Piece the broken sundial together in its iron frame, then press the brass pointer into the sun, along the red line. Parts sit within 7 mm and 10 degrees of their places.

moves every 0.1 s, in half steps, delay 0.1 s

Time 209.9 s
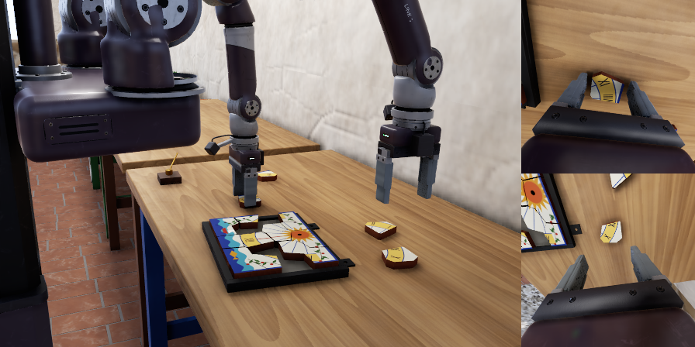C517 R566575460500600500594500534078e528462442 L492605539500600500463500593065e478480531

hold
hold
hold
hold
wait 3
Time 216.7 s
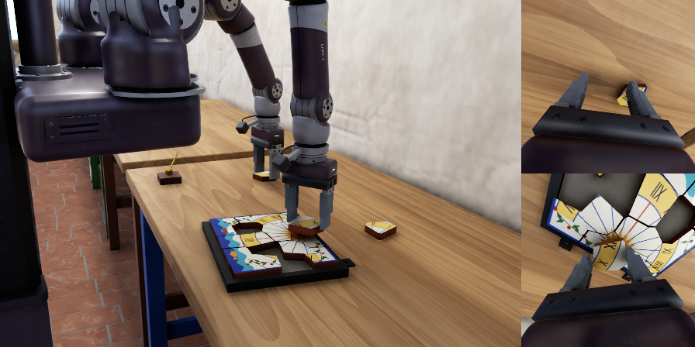C517 R518595479502600500406501534061e508470466 L505600582501600499447501585070e473490549

R384498536500406502500 L502502569504492501500
R403498531500420502500 L501504541
R429498520500442500500 L501510516502498500500
R455498510502464500500 L501516504
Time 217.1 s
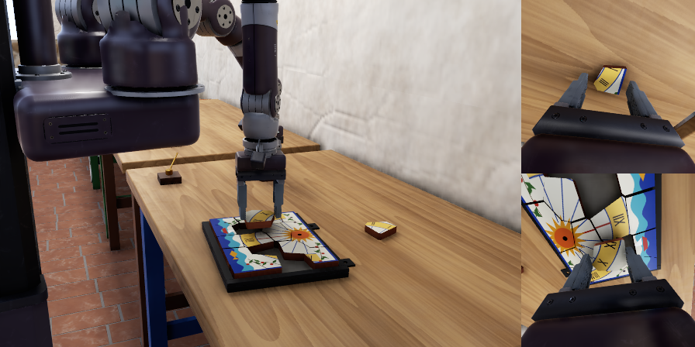C517 R497595487501600500404501474061e492469474 L505602593500600500444500583070e471498553

R479504502502484500500 L500516498
R492510499 L500512498
R498510498 L500506498
R500504498
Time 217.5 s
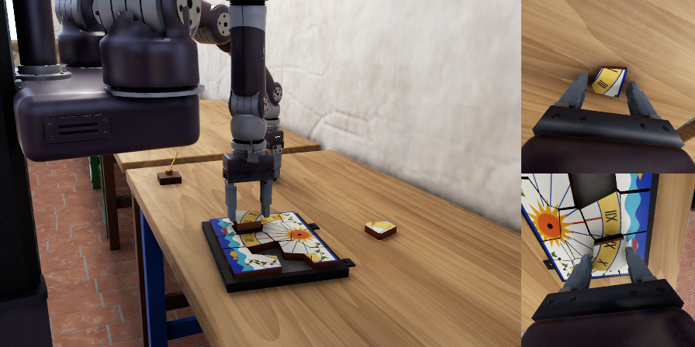C517 R495596487501600501405501470061e490471476 L506605593500600500444500583070e471501553

R499502496
hold
hold
hold
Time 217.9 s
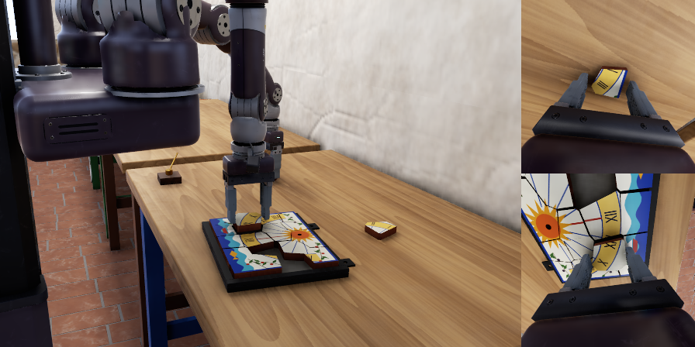C517 R495597487501600501405501470061e490471476 L506605593500600500444500583070e471501553

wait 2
R499498494 L499496496
hold
R501498496500500500500
hold
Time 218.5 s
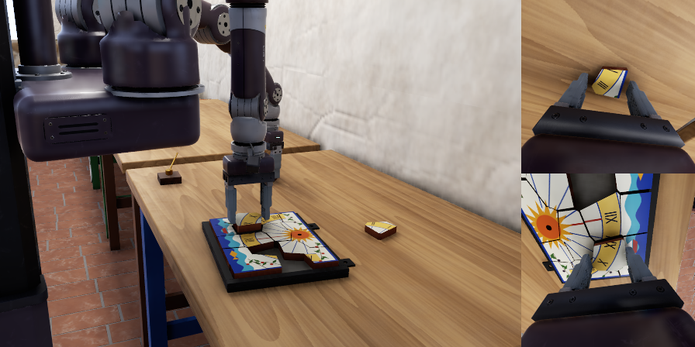C517 R495597487501600501405501470061e490471475 L506604592500600500444500583070e471501553

hold
hold
R499500496492500499500
R499502496487500496500
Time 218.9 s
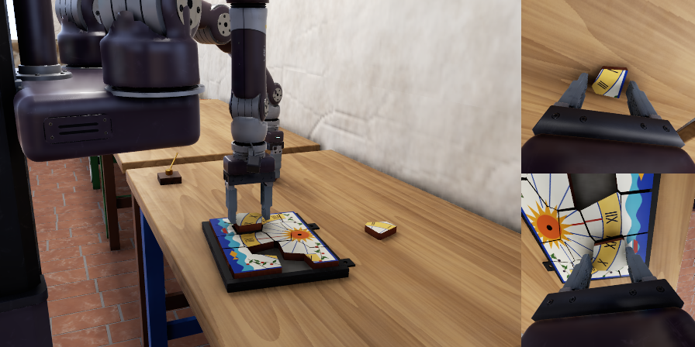C517 R495597487501600499405500470061e490471475 L506604593500600500444500583070e471501553

R501506496489500496500
R501508496
R499510496
R498510498
